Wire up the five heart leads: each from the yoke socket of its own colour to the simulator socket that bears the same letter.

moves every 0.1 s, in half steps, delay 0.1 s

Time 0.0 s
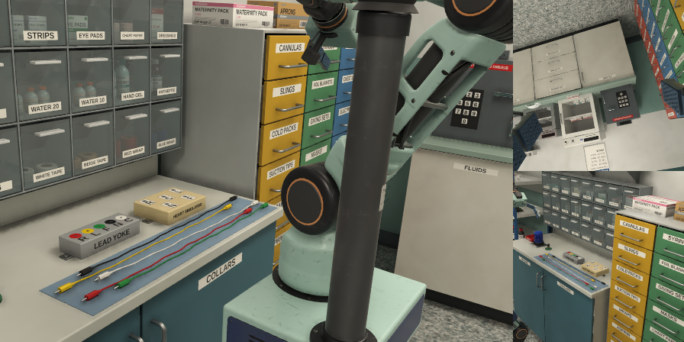C517 R555523525549556567418502558138e566490403

hold
B499498500
B498494500
B495489500
B493483500
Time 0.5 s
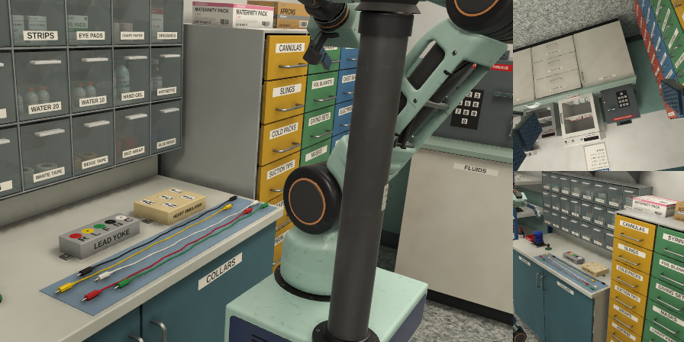C517 R556523526549556567418502558138e567490404

B491478500
B489474501
B487470501
B486467500
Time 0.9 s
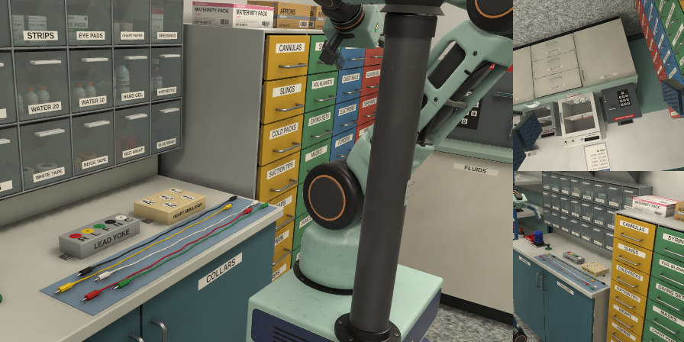C517 R564523531549556567418502557138e575490409

B486466500
B486465501
B485465501
B485466500
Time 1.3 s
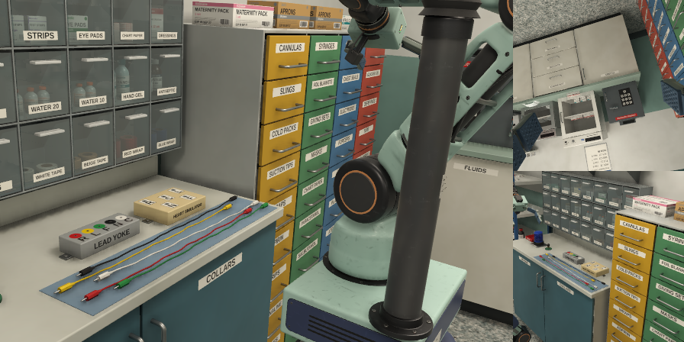C517 R580523541548556567418502557138e589490418

B486468500
B488470501
B490474501
B491478500
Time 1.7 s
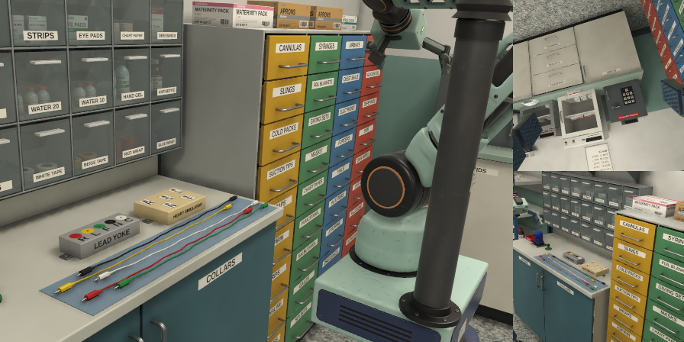C517 R593523549548556567418502557138e602490426

B493484500
B495489500
B498494500
hold
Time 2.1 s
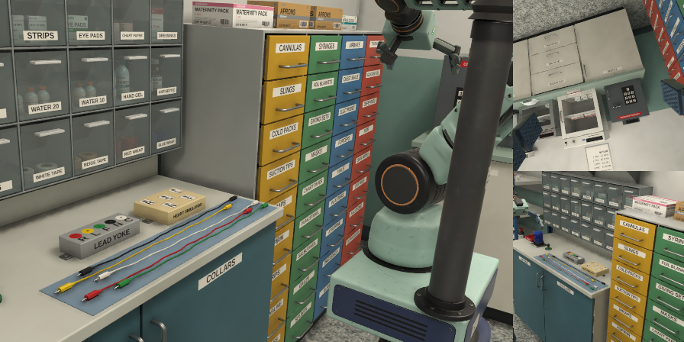C517 R598523553548556567418502557138e609490431

hold
hold
hold
hold
R497500501
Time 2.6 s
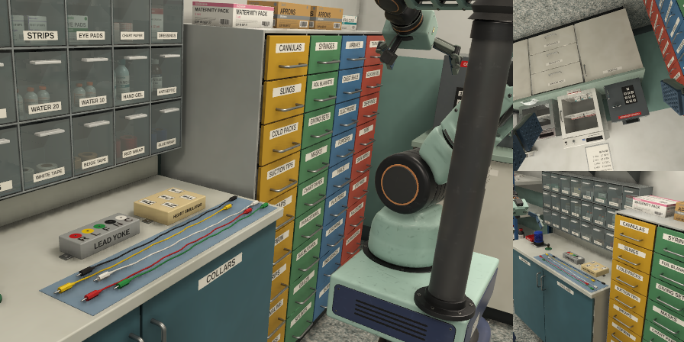C517 R598523553548556567418502557138e609490431

R489498508500496500500
R473496520502492501500
R454496532503486499500
R432494541503480499500e501484536
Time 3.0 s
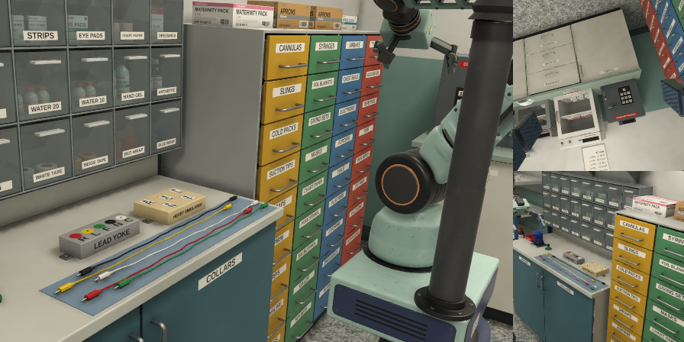C517 R596523555546556569416502555138e609490432

R411492549503474499500e500482547
R390494555504468500500e493480552
R366494554505462498500e484476557
R342494550507458499500e477474562
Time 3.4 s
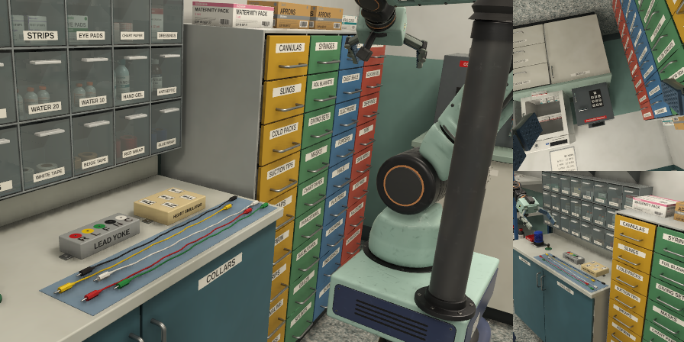C517 R577521565533554578408502538138e608485442

R317496542506454501500e467474566
R304496532506456501500e449474567
R330496524504470500500
R375498525502488501500
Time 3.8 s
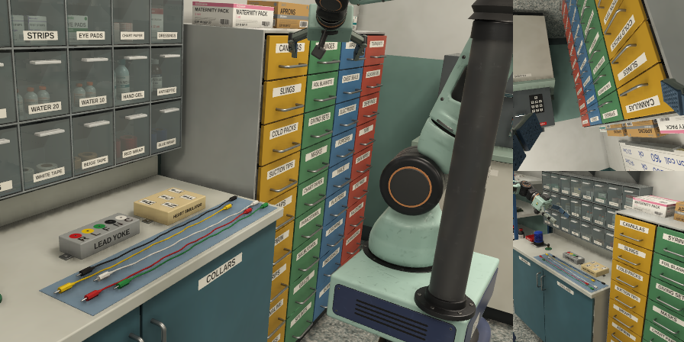C517 R544520574511551586401501512138e599479457

R420502533499504502500
R446508541499516502500
R455518543499522502500
R457528544496522503500
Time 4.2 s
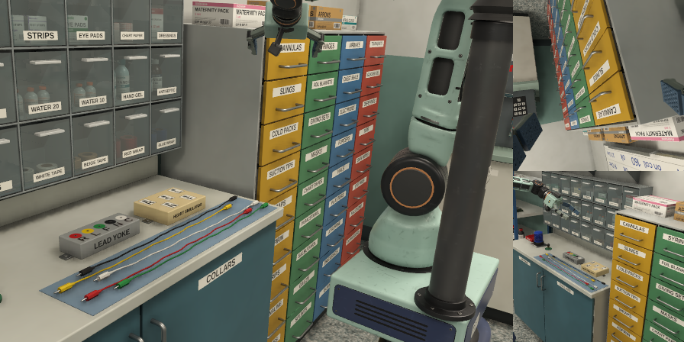C517 R518520582509550586400501510138e579475466

R459538545496522503500
R459548545496522503500e410514555
R461556541495520502500e421520560
R467562542494520504500e427526561
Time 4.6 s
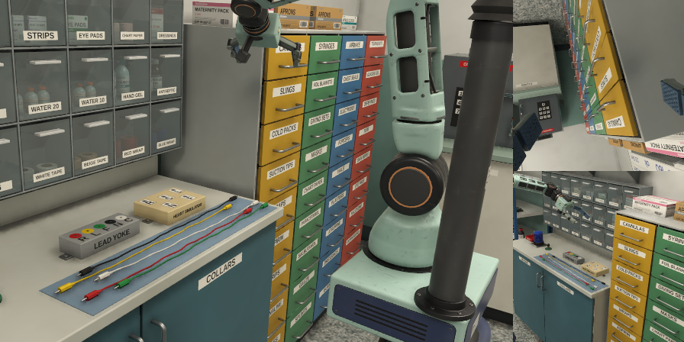C517 R508528591523553582404500527138e557476477

R470566537494518504500e433532557
R476566533494518504500e441534554
R479568530494516504500e449534553
R483564527494514504500e458534547
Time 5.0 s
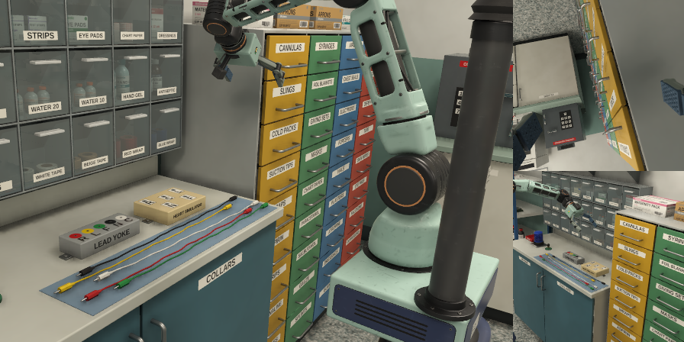C517 R502542599534558574409500542138e542483491

R490560522494514504500e464532543
R492554518496512505500e472530536
R493546514496510503500e479526530
R498536510497508501500e484520524
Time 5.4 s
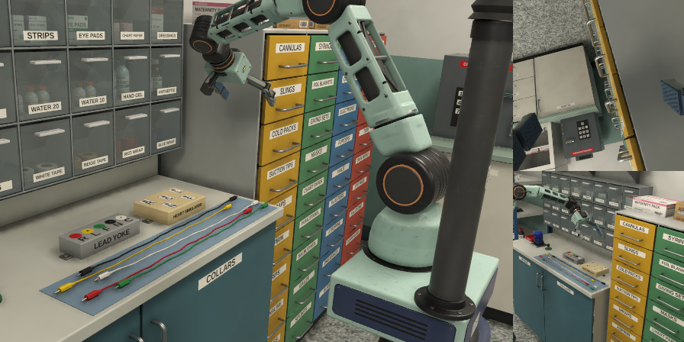C517 R499554604540562568414500550138e533491500

R497524507497504501500
R498514504499502502500
hold
hold
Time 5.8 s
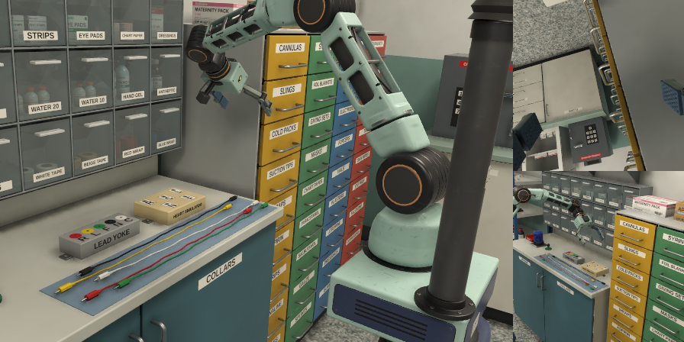C517 R498561606543564564417500555138e531494504

R500500500
hold
hold
R500506500
R500516500e501518503
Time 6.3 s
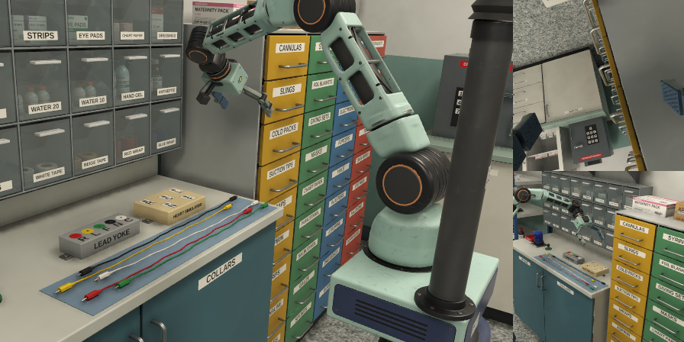C517 R498562606542563565417500555138e531494504

R500528500e501532503
R500536500e500540500
R500544500e497542501
R500554500e496544503
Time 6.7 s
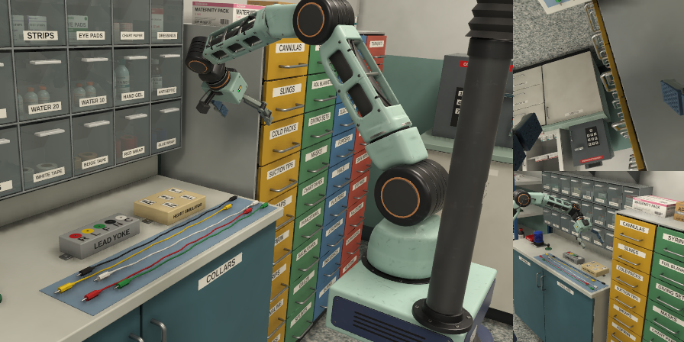C517 R498569606542564565417500555138e531500504

R500548500e497542501
R500540500e500542500
R500542500e500542500
R500540500e499542502
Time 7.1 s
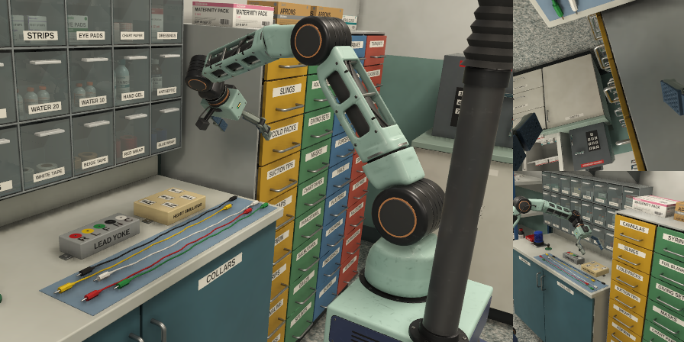C517 R498579606542563565417500555138e530509505

R500540500e500542500
R500542500e500544500
R500544500e499544502
R500542500e499542502
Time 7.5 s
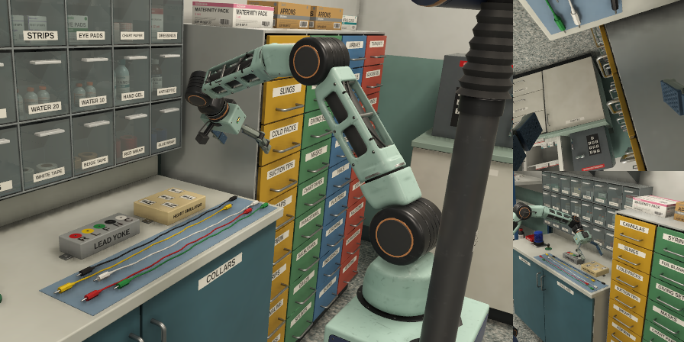C517 R498589606542563565417500555138e530519505

R500540500e498540499
R500542500e498542499
R500542500e499542502
R500540500e499542502
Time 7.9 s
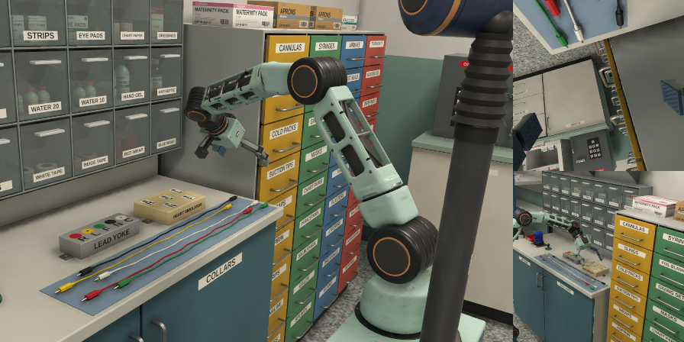C517 R498598606542563565417500555138e530528504

R500536500e500540500
R500530500e503540499
R500518500e503528499
hold
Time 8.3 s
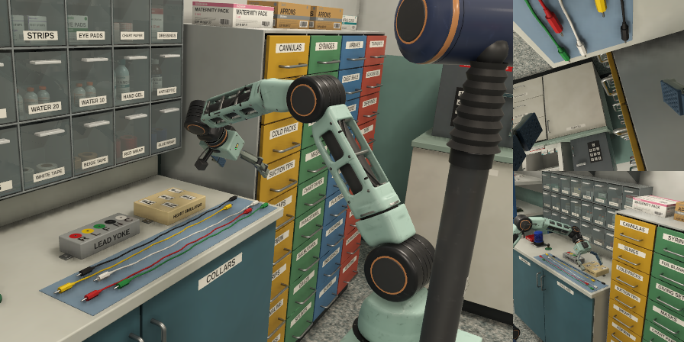C517 R498605606542563565417500555138e531537504

hold
hold
hold
hold
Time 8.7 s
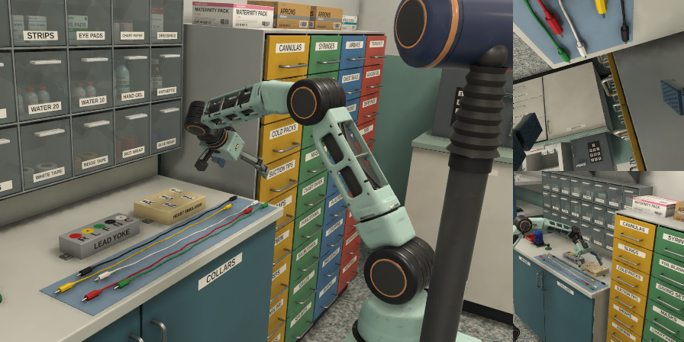C517 R498605606542563565417500555138e531538504

R506508501498500499460
R512516499498500499460
R512524499500500500460
R509526500500500500460
R509528500500500500460
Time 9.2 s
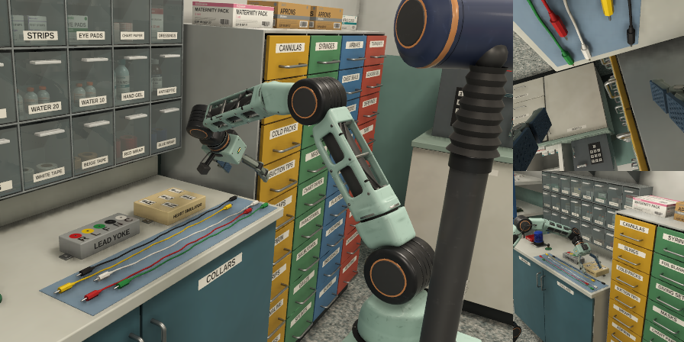C517 R500608606543564564417500555114e531538504

R509528500499500502460
R506526501499500502460
R507524503498500499470
R505520504
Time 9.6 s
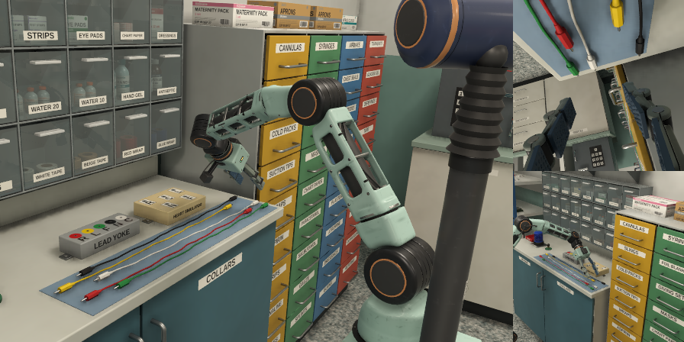C517 R502614606542564564417500555056e531538505

R505516504
R504510502
R504506502
hold
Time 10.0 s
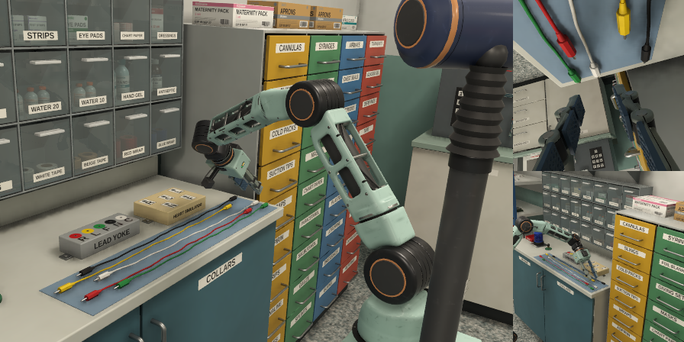C517 R503618607543564564417501555040e530539506

hold
hold
R505512509502502501489
R509526518502502501481
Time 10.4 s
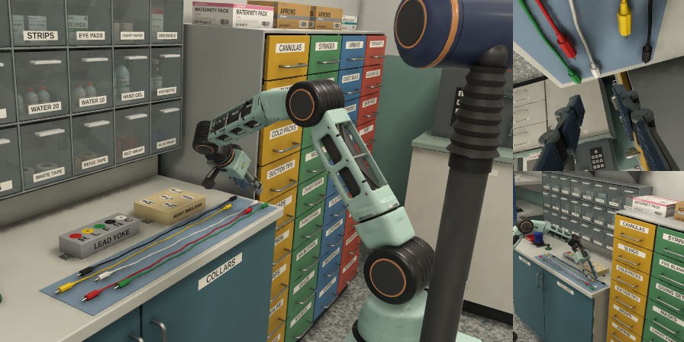C517 R503618607543564564417501555040e530539506

R509534519
R508534515
R505532509
R505528504
